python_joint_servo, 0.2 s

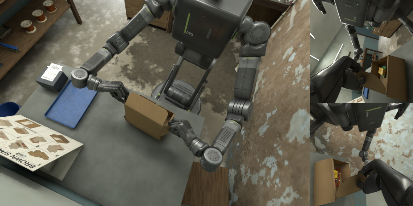R joints 51 27 -26 62 113 -104 -119, 500 -147 182, 16 71 -68, -71 56 42, 1, tips 15 36 124, 24 52 125, 6 53 124, -10 40 61, -21 40 56. L joints 51 23 -26 63 110 -103 -117, 499 113 180, 14 -71 -69, 73 55 -41, 0, tips 15 -37 124, 23 -51 125, 6 -54 125, -10 -40 59, -21 -40 54. Torso joints 323. Base. Camera 724 132 900, -37 -19 -91, -53 85 4
right.servo_j([0.897, 0.475, -0.453, 1.081, 1.977, -1.814, -2.078])
right.gripper.move(0.001)
right.move_thumb(0.015, 0.036, 0.124)
right.move_index(0.024, 0.052, 0.125)
right.move_middle(0.006, 0.053, 0.124)
right.move_ring(-0.010, 0.040, 0.061)
right.move_little(-0.021, 0.040, 0.056)
left.servo_j([0.898, 0.406, -0.453, 1.099, 1.925, -1.801, -2.044])
left.gripper.move(0.000)
left.move_thumb(0.015, -0.037, 0.124)
left.move_index(0.023, -0.051, 0.125)
left.move_middle(0.006, -0.054, 0.125)
left.move_ring(-0.010, -0.040, 0.059)
left.move_little(-0.021, -0.040, 0.054)
torso.move(0.323)
base.move(0.000, 0.000, 0.000)

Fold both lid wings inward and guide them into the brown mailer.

right.servo_j([0.898, 0.473, -0.454, 1.077, 1.980, -1.817, -2.080])
right.gripper.move(0.000)
right.move_thumb(0.017, 0.051, 0.119)
right.move_index(0.022, 0.047, 0.123)
right.move_middle(0.006, 0.048, 0.122)
right.move_ring(-0.010, 0.040, 0.060)
right.move_little(-0.021, 0.040, 0.054)
left.servo_j([0.899, 0.404, -0.453, 1.094, 1.928, -1.803, -2.047])
left.move_thumb(0.017, -0.053, 0.118)
left.move_index(0.022, -0.046, 0.122)
left.move_middle(0.005, -0.047, 0.121)
left.move_ring(-0.010, -0.041, 0.057)
left.move_little(-0.021, -0.041, 0.053)
